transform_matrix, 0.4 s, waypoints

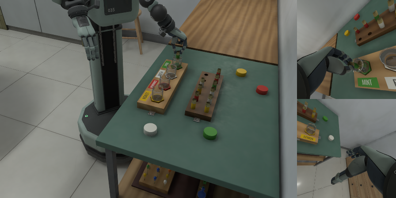R 492 -265 231, 0 0 -100, 100 0 0, 81, tips 13 -10 103, 18 89 104, 3 90 105, -11 90 102. L 437 155 107, -1 1 -100, -34 -94 -1, 11, tips 13 -27 105, 20 -51 106, 5 -51 105, -9 -34 51. Base. Camera 1319 -500 667, -69 40 -61, 48 88 3
right matrix: 0.000 1.000 -0.002 0.492 1.000 0.000 0.001 -0.265 0.001 -0.002 -1.000 0.231; gripper: 0.081; thumb: 0.013 -0.010 0.103; index: 0.018 0.089 0.104; middle: 0.003 0.090 0.105; ring: -0.011 0.090 0.102
left matrix: 0.941 -0.338 -0.011 0.437 -0.338 -0.941 0.010 0.155 -0.014 -0.006 -1.000 0.107; gripper: 0.011; thumb: 0.013 -0.027 0.105; index: 0.020 -0.051 0.106; middle: 0.005 -0.051 0.105; ring: -0.009 -0.034 0.051
base: 0.000 0.000 0.000

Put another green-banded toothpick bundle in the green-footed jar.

right matrix: 0.000 1.000 -0.003 0.493 1.000 0.000 0.001 -0.265 0.001 -0.003 -1.000 0.231
left matrix: 1.000 0.007 -0.013 0.441 0.007 -1.000 0.010 0.153 -0.013 -0.010 -1.000 0.101; gripper: 0.000; thumb: 0.013 -0.033 0.103; index: 0.019 -0.047 0.105; middle: 0.005 -0.049 0.105
